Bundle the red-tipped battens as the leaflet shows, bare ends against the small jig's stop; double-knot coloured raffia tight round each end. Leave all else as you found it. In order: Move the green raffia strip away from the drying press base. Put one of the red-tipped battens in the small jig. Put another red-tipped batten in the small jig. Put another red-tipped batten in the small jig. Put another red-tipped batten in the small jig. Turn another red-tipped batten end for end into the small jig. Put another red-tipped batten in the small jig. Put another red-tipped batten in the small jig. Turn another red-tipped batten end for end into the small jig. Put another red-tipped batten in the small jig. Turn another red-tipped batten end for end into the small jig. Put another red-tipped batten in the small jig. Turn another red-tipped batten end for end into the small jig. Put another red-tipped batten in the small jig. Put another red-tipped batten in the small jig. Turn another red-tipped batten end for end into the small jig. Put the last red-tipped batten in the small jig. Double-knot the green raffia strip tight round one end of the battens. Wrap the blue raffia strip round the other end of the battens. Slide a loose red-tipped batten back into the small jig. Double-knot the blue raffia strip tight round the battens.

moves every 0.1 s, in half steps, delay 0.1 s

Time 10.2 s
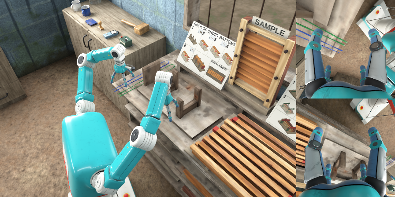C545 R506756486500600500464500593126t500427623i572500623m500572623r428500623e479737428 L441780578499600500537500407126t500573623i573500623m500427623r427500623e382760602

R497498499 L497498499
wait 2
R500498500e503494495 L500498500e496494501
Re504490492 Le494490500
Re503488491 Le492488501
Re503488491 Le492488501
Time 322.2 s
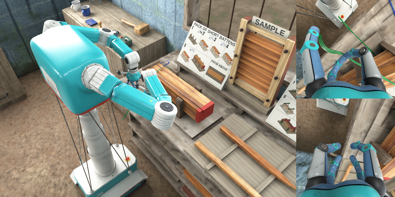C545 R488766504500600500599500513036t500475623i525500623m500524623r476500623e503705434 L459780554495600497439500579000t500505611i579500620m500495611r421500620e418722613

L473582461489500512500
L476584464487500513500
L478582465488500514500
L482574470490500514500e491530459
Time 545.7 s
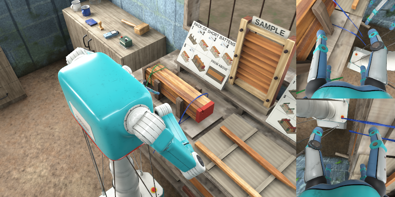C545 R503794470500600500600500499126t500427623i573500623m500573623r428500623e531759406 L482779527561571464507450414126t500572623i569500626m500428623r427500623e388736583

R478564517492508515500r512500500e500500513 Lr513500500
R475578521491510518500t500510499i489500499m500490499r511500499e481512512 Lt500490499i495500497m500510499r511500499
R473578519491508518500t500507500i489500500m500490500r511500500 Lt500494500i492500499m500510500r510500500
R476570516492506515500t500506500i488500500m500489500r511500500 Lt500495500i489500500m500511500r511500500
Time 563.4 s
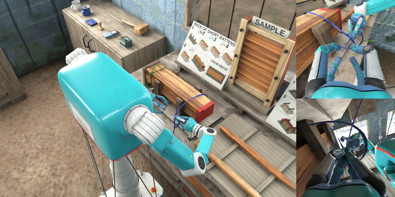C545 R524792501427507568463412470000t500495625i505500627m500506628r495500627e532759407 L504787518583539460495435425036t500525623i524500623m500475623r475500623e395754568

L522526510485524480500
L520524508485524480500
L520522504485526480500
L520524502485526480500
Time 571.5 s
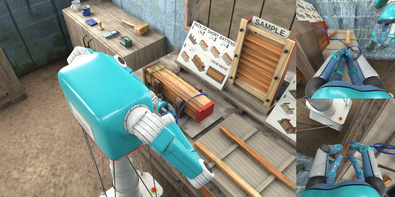C545 R506800464498599512595498531026t500480623i520500623m500520623r480500623e536754394 L518797511566500425447429453000t500505626i507500627m500495627r494500627e436743569

R487508504496526495500
hold
hold
hold
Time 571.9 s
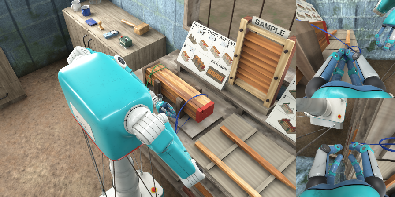C545 R502803465505600507600494507026t500480623i520500623m500520623r480500623e529760397 L518797511566500425447429453000t500505626i507500627m500495627r494500627e436743569

R508520493501500477500t500499500i501500500m500502500r499500500
R517544488504502455500e489506504
R518552486508502447500e483510506
R519550488508502447500e477512507
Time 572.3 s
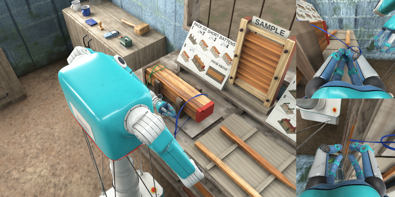C545 R504806464517598507598482507027t500480623i520500623m500520623r480500623e528760398 L518797511566500425447429453000t500505626i507500627m500495627r494500627e436743568

R517546488506500452500
R514538491506500460500
R506520494503500476500
R501504497501500491500
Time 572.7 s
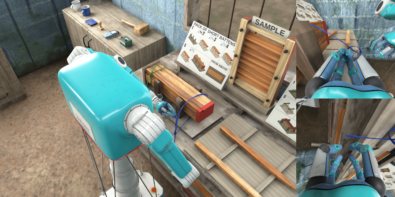C545 R509818462555583511583445504029t500479623i521500623m500521623r479500623e523763399 L518797511566500425447429453000t500505626i507500627m500495627r494500627e436743568

hold
hold
R502516512497500499500
R507534527497500497500
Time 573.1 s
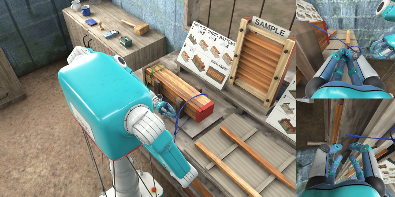C545 R509819461558581512581441504029t500479623i521500623m500521623r479500623e523763399 L518797511566500425447429453000t500505626i507500627m500495627r494500627e436743568

R510538532497498497500
R514536531497498497500e496504533
R524532528e503500530
R531524524
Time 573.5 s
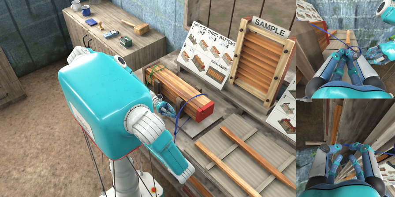C545 R511826467560580510580440506029t500479623i521500623m500521623r479500623e520765406 L518797511566500425447429453000t500505626i507500627m500495627r494500627e436743568

R521512514
hold
hold
Rm500502501
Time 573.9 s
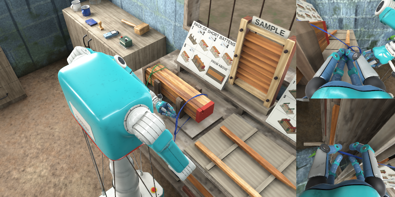C545 R516831471560579510579439506028t500479623i521500623m500520622r479500623e521765408 L518797511566500425447429453000t500505626i507500627m500495627r494500627e436743568

Rt500504500i495500500m500498501r504500500
Rt500505500m500497501r505500500
Rt500505500i494500500m500496501r505500500
Rt500505500i494500500m500495500r505500500
Rt500505500i494500500m500495500r505500500
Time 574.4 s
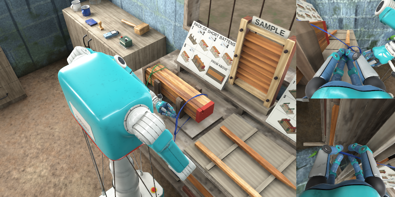C545 R516830471560579510579439506022t500483623i517500624m500518623r482500623e521765408 L518797511566500425447429453000t500505626i507500627m500495627r494500627e436743568

Rt500505500i494500500m500494500r505500500
Rt500505500i494500500m500495500r505500500
Rt500505500i494500500m500494500r506500500
Rt500505500i493500500m500494500r506500500
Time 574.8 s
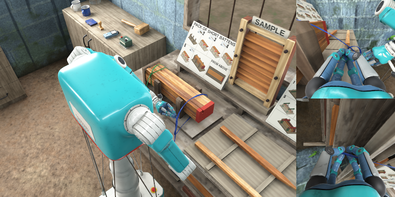C545 R516830471560579510579439506009t500489623i511500624m500512624r488500623e522764408 L518797511566500425447429453000t500505626i507500627m500495627r494500627e436743568

Rt500505500i493500501m500494500r506500500
Rt500506499i491500500m500493500r507500499
Rt500507499i491500499m500491501r509500501
Rt500508498m500490499r510500500
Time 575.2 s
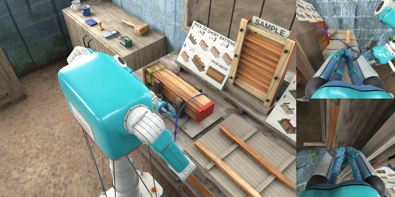C545 R516830471560579510579439506003t500492625i507500626m500508625r491500625e522764408 L518797511566500425447429453000t500505626i507500627m500495627r494500627e436743568

Rt500508498r510500498
Rt500511494i484500492m500483492r517500492
Rt500516490i475500486m500477487r526500486
Rt500520487i469500481m500471482r531500481
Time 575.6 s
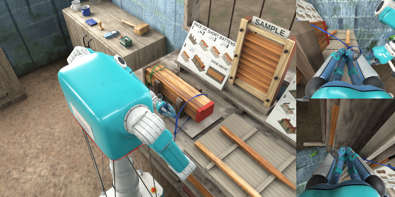C545 R516830471560579510579439506000t500493626i507500628m500504627r493500628e522764408 L518797511566500425447429453000t500505626i507500627m500495627r494500627e436743568

Rm500472483r531500482
Rt500517489
hold
hold
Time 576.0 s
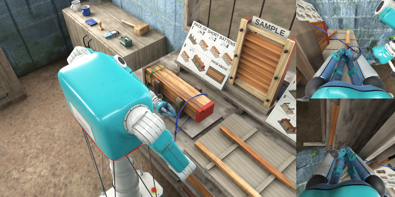C545 R516830471560579510579439506000t500496624i507500628m500503627r493500628e522764408 L518797511566500425447429453000t500505626i507500627m500495627r494500627e436743568

hold
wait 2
R486490494501500502500 L496486499506498504500
R474480492502502506500 L491472499512496511500
R472476498503504516500 L487456500518494517500
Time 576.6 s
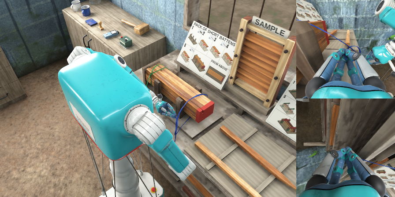C545 R516830471560579510579439506000t500496624i507500628m500503627r493500628e521765408 L518797511566501425448429453000t500505626i507500627m500495627r494500627e436742570

R477480507504506526500 L487446498521492520500
R483484514504506532500 L490440501522492522500
R487484517505506534500e515492493 L494440502519492521500
R488486516505508534500e515492495 L496462501513494513500
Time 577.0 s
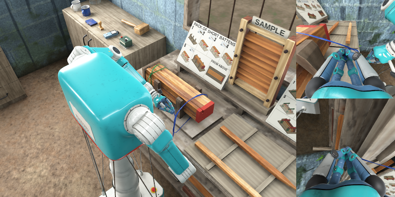C545 R510826472545589511589454501000t500496624i507500628m500503627r493500628e522764405 L515786511569523431462431439000t500505625i507500627m500495627r494500627e429732581

R489486518504508532500 L497486499
R486488521502508533500
R486488528498508532500
R483492539491508530500
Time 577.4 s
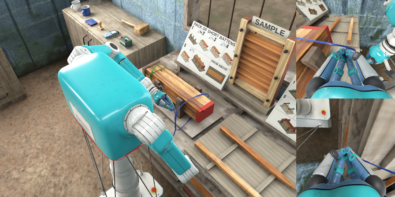C545 R507824476522597511597478494000t500496624i507500628m500503627r493500628e524763405 L515781511569531434467433434000t500505625i507500627m500495627r494500627e427729584

R481494546485508526500
R487494531488504516500
hold
hold
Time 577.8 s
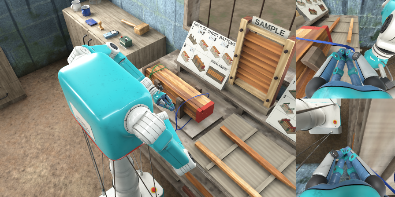C545 R503823484504600503599496490000t500496624i507500628m500503627r493500628e523764414 L515782511569531434467432434000t500505625i507500627m500495627r494500627e427729584

hold
hold
L505464503510498511500
L512430505520494523500
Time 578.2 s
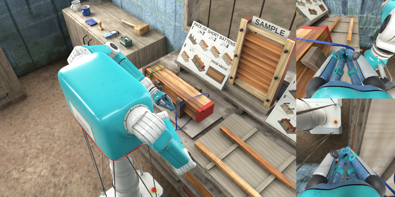C545 R503823484504600503599496490000t500496624i507500628m500503627r493500628e523764414 L515781511569531434467433434000t500505625i507500627m500495627r494500627e427729584

L512418505523494526500e516442522
L512420505521494525500
L520424510520494523500e535438510
L530428514517496520500e544432505
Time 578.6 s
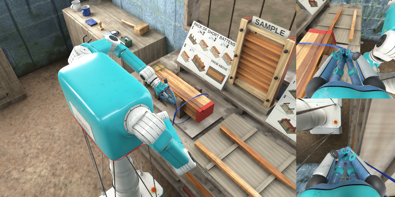C545 R503823484504600503599496490000t500496624i507500628m500503627r493500628e523764414 L517766513564552444481439423000t500505625i507500627m500495627r494500627e431718588

Re507498502 L538432515514498517500
L542436518512496517500
L545436521511496515500
L545436521513496515500
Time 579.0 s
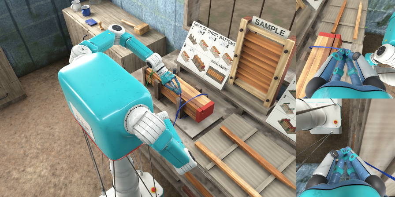C545 R503823484504600503599496490000t500496624i507500628m500503627r493500628e524763414 L524754516558565451490446416000t500505625i507500627m500495627r494500627e441701588

L545438521513496515500
L547442523511496515500
L553450527511496513500
L559458532511498513500
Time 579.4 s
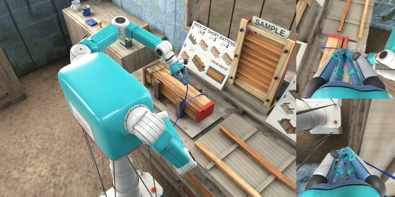C545 R503823484504600503599496490000t500496624i507500628m500503627r493500628e523763414 L534741521551576460499454411000t500505625i507500627m500495627r494500627e450688583

L559464533511498513500
L559466533511498513500
L559466533511498513500
L557466532511498513500
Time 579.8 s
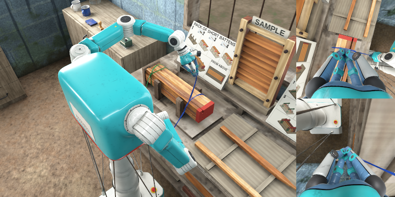C545 R503823484504600503599496490000t500496624i507500628m500503627r493500628e523763414 L549732529542585467505462408000t500505625i507500627m500495627r494500627e460683575

L547472527509498510500
L533480519506500506500
L516488510503500503500
L503494503
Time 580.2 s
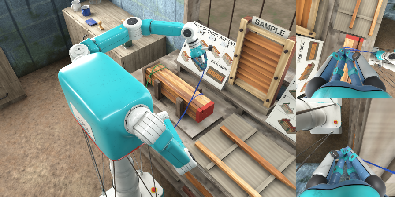C545 R503823484504600503599496490000t500496624i507500628m500503627r493500628e523763414 L558727535536589473508468406000t500505625i507500627m500495627r494500627e469681563

hold
hold
L504484505
L509472508
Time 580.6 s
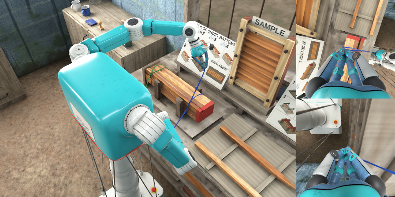C545 R503823484504600503599496490000t500496624i507500628m500503627r493500628e523763414 L560727536535590473508469405000t500505625i507500627m500495627r494500627e470681563

L505478503
hold
hold
L501490502
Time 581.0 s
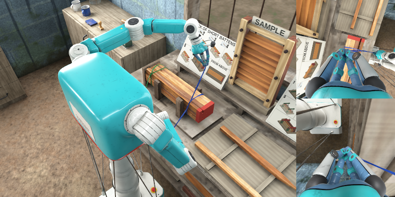C545 R503823484504600503599496490000t500496624i507500628m500503627r493500628e523763414 L561723537535590473508469405000t500505625i507500627m500495627r494500627e471679561

L503486503
L502488499
L499494498
hold
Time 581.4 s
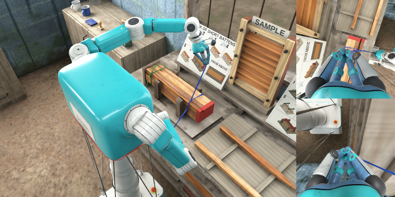C545 R503823484504600503599496490000t500496624i507500628m500503627r493500628e523763414 L561722537535590473508469405000t500505625i507500627m500495627r494500627e471679560

hold
L503492501
L503486503
hold
hold
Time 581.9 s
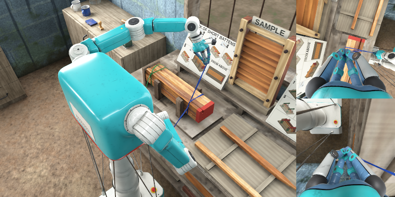C545 R503823484504600503599496490000t500496624i507500628m500503627r493500628e523763414 L562721537535590473508469405000t500505625i507500627m500495627r494500628e471678559

hold
L501490502
L503486503
L502488499
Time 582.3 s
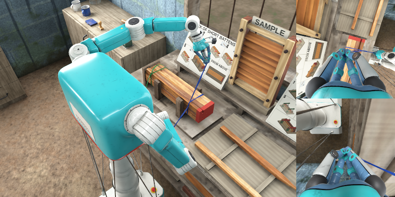C545 R503823484504600503599496490000t500496624i507500628m500503627r493500628e523763414 L562720538535590473508469405000t500505625i507500627m500495627r494500628e472678559

hold
hold
hold
L501490502
L503484503
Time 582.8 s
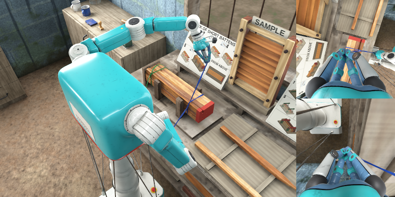C545 R503823484504600503599496490000t500496624i507500628m500503627r493500628e523763414 L563719538535590473509469405000t500505625i507500627m500495627r494500628e472677558

hold
hold
hold
hold
L501490502
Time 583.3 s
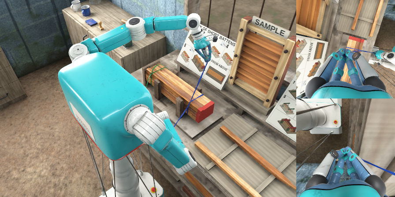C545 R503823484504600503599496490000t500496624i507500628m500503627r493500628e524763414 L563717539535590473508469405000t500505625i507500627m500495627r494500628e473677557

L503484503
hold
hold
hold
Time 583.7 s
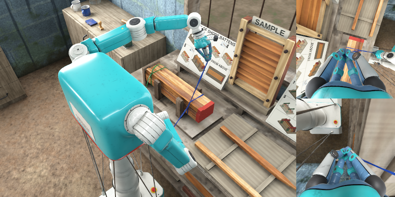C545 R504823484504600503599496490000t500496624i507500628m500503627r493500628e524763414 L564716539535590473508469405000t500505625i507500627m500495627r494500628e473676555

R494506496 L487500494
R492512494 L476510485e474494538
R492508496 L469516483499500498500e470498543
L469518483
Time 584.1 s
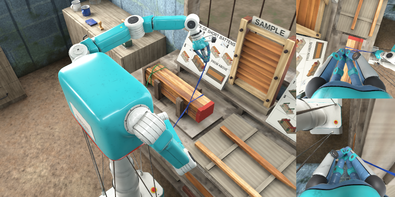C545 R503824484504600503599496490000t500496624i507500628m500503627r493500628e523764414 L562718538535590474509469405000t500505625i507500627m500495627r494500627e471676559

L479512488497500499500
hold
hold
hold
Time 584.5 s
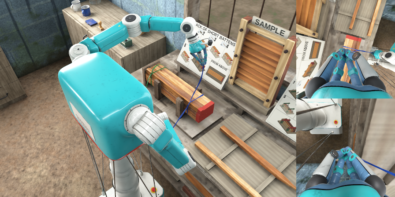C545 R503825484504600503599496490000t500496624i507500628m500503627r493500628e523764414 L558720535536589472508468406000t500505625i507500627m500495627r494500627e467677565

Rt500514491i472500484m500476486r527500485
Rt500502496i488500493m500492494r511500493
Rt500488499i509500497m500511497r492500496
Rt500484500i518500497m500516497r485500495
R499498498t500482500m500521498r482500494
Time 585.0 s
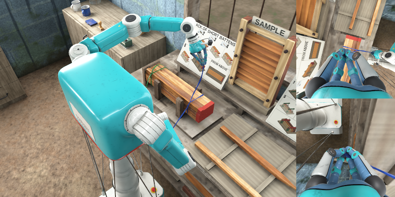C545 R502825484504600503599496490002t500491623i509500627m500506625r491500626e523764414 L558720535536589472508467406000t500505625i507500627m500495627r494500627e467677565

Rt500490500i510500498m500513499r487500498
Rt500497500r494500500
Rr499500501
Ri500500499
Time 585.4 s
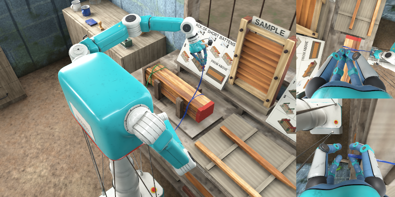C545 R502825483504600503599496490030t500478623i521500624m500521623r477500623e523764414 L558720535536589472508467406000t500505625i507500627m500495627r494500627e467677565

hold
hold
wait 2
R489490485499500503500 L471510488498500494500
R479480469497498505500 L443524479494498489500
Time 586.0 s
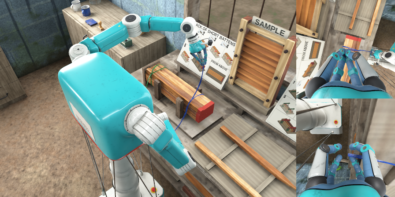C545 R502824483504600503599496490030t500478623i521500623m500522623r478500623e523764414 L557721535537589472508467406000t500505625i507500627m500495627r494500627e467677565

R485462459498492507500 L429530477489498487500
R498446454502484508500 L429530475489500487500
R517436455506476506500 L431532474490500489500
R531434459508474506500 L433534475490498489500e443514544
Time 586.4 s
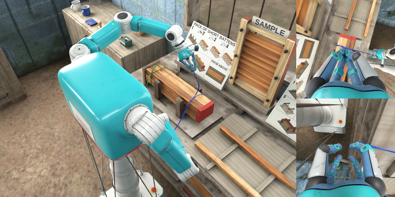C545 R500815474498600504600502499030t500478623i521500623m500522623r478500623e525763406 L542728530546583467506461408000t500505625i507500627m500495627r494500628e455680579

R535432464508472506500 L433536480489498487500e443516539
R535432466508472506500 L433540482491498484500
R537432465510472505500e555450457 L436546485491496484500
R536432467509470503500 L439548486489496485500
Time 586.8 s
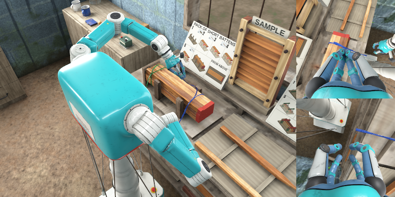C545 R508801466493599510598505520030t500478623i521500623m500522623r478500623e536754395 L528736526555575462503453412000t500505625i507500627m500495627r494500628e443684588

R534432483509464501500 L439548486489496485500
R534432500506458500500 L437548487489496485500e434594517
R530434515505456496500 L437548489489496485500e421620509
R527436525504454494500 L440548490490496482500e412626495
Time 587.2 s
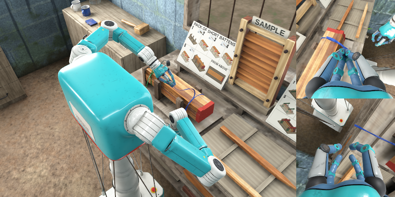C545 R515788464489599513590504543030t500478623i521500623m500522623r478500623e547743390 L517746523563566459500446416000t500505625i507500627m500495627r494500628e430699593

R528438529504452494500 L442550489490494482500e406624482
R528438527504452494500 L444556489490494482500e401620467
R526438527506454494500 L453562490492492482500e402614450
R526438527506454494500 L459568490492492482500e404606436
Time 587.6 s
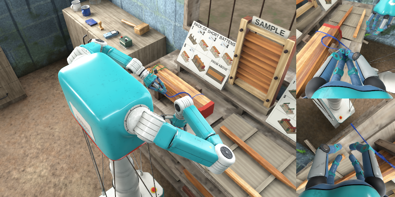C545 R522773470489598513566497575030t500478623i521500623m500522623r478500623e556733397 L503758521574552457496439421000t500505625i507500627m500495627r494500628e410725590

R528440527506454492500 L463572491493492483500e410590430
R528440527504452492500 L468572491493490483500
R528440527504452494500 L468572493491490484500
R525442526504456494500 L468574491491492484500
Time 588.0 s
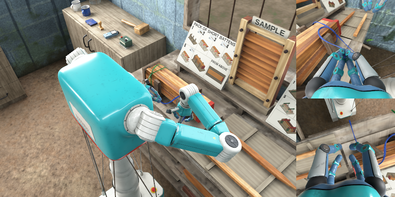C545 R528760476489599513535492593030t500478623i521500623m500522623r478500623e562722404 L496774519583539459493435424000t500505625i507500627m500495627r494500628e390745576

R516464516503474497500 L468572491492492482500
R504486505 L470566491493492483500
L479540494495494491500
L493512498
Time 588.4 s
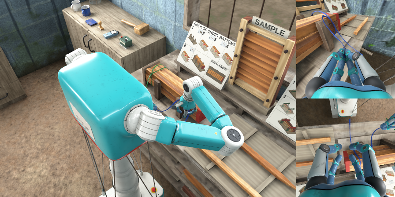C545 R531754479489598513520489597030t500478623i521500623m500522623r478500623e565717407 L489788518589527462490432428000t500504625i507500627m500495627r494500628e378753564

hold
hold
hold
R496498501504518507500t500498500i502500500m500502500r498500500 L498480507499504498500
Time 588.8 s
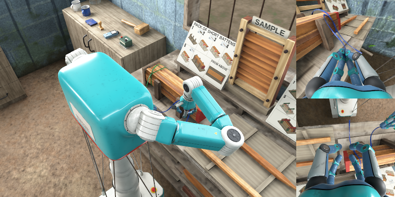C545 R531754479489598513520489597030t500478623i521500623m500522623r478500623e565717407 L489789518589526463490431428000t500504625i507500627m500495627r494500628e377754562

R497498505507538515500 L499464515499508498500
R497498505506546519500i502500500 L499460521499510498500
R497498505507548521500 L498460520499510496500
R495496504507548521500 L498458520499508496500
